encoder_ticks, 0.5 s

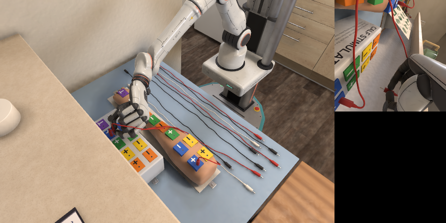R joints 2 27 93 102 45 143, 886 98 213, 97 -7 -25, 8 100 4, 0, tips 23 52 156, 26 77 158, 9 64 88, -14 61 79, -31 59 72. Torso joints 362. Base. Camera 1013 553 860, -39 -48 -79, -74 67 -3
2069,2357,3103,3209,2556,3670,0,23,52,156,26,77,158,9,64,88,-14,61,79,-31,59,72,362,0,0,2048

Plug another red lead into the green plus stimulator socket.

2060,2389,3108,3231,2547,3638,0,25,63,151,28,65,151,9,64,89,-14,61,78,-31,59,72,362,0,0,2048
